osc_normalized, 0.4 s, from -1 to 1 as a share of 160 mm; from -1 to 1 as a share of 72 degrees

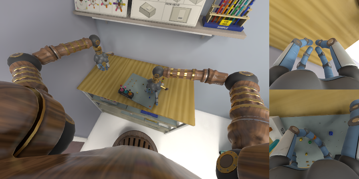R 582 -62 865, 0 0 -100, -40 91 0, 7, tips 0 -13 163, 135 0 166, 0 14 163, -136 0 166. L 715 444 961, 0 0 -100, -32 -95 0, 19, tips 0 20 179, 20 0 179, 0 -19 179, -19 0 179. Base. Camera 106 15 1618, 53 10 -84, 19 -98 0

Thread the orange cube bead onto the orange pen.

[-0.098, 0.246, 0.456, -0.001, 0.005, 0.137, 1.00, 0.000, 0.000, 0.000, -0.006, 0.000, 0.003, 0.000, 0.000, 0.000, 0.007, 0.000, 0.001, 0.000, 0.000, 0.000, 0.000, 0.000, 0.000, 0.80, 0.000, 0.000, 0.000, 0.000, 0.000, 0.000, 0.000, 0.000, 0.000, 0.000, 0.000, 0.000, 0.000, 0.000, 0.000]
